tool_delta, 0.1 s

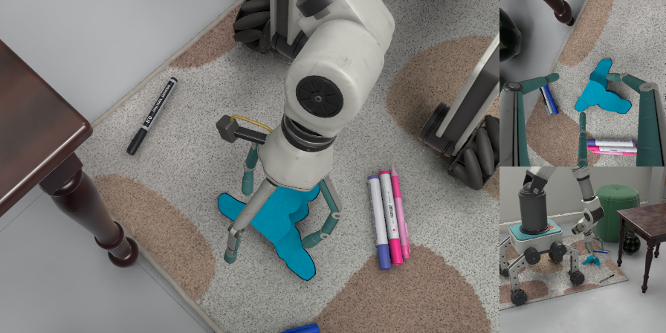R -1 841 237, -24 94 -26, 64 35 69, 109, tips 0 -61 200, 53 31 200, -53 30 200. Base. Camera 916, -2 93 36, 100 2 0

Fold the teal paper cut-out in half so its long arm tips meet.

R501499503500500498495t500504500i496498500m504498500 B500500500
